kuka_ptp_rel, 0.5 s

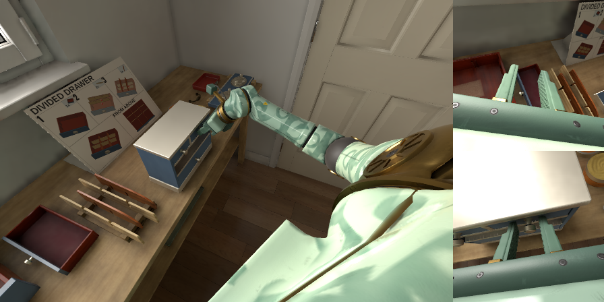R joints 25 45 -16 91 -141 65 -31, 572 -359 177, 63 27 -73, 40 -92 0, 32. L joints 32 45 -22 126 54 -91 -117, 543 271 342, 82 -7 -56, -9 -100 -1, 32. Torso joints 372. Base. Head -42 48. Camera 113 -53 667, 50 -45 -74, -67 -74 0

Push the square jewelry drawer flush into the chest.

R: PTP_REL {A1 -4.03, A2 3.08, A3 2.55, A4 4.45, A5 1.47, A6 0.06, A7 1.30}
L: PTP_REL {A1 -0.04, A2 0.04, A3 0.02, A4 0.19, A5 0.01, A6 -0.13, A7 0.13}
